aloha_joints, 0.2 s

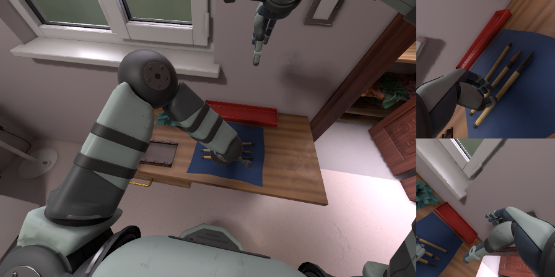R joints 152 2 60 70 72 -33 -23, 528 -33 1219, 0 0 -100, 100 0 0, 81, tips 13 -10 103, 18 89 104, 3 90 105, -11 90 102. L joints 121 -9 48 113 54 21 29, 453 0 838, 1 -1 -100, -100 -3 -1, 17, tips 13 -25 104, 18 -54 106, 3 -55 105, -10 -51 103. Torso joints 687. Base. Head 10 55. Camera 126 12 1409, 56 10 -82, 17 -98 0
[2.106, -0.152, 0.834, 1.979, 0.945, 0.372, 0.510, 0.21, 0.013, -0.025, 0.104, 0.018, -0.054, 0.106, 0.003, -0.055, 0.105, -0.010, -0.051, 0.103, 2.647, 0.033, 1.055, 1.215, 1.252, -0.573, -0.410, 1.00, 0.013, -0.010, 0.103, 0.018, 0.089, 0.104, 0.003, 0.090, 0.105, -0.011, 0.090, 0.102, 0.687, 0.000, 0.000, 0.000, 0.175, 0.961]

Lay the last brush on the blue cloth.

[2.168, -0.050, 0.828, 2.055, 0.850, 0.395, 0.333, 0.34, 0.013, -0.019, 0.104, 0.018, -0.060, 0.106, 0.003, -0.060, 0.105, -0.010, -0.058, 0.102, 2.647, 0.031, 1.054, 1.213, 1.252, -0.574, -0.410, 1.00, 0.013, -0.010, 0.103, 0.018, 0.089, 0.104, 0.003, 0.090, 0.105, -0.011, 0.090, 0.102, 0.687, 0.000, 0.000, 0.000, 0.175, 0.961]
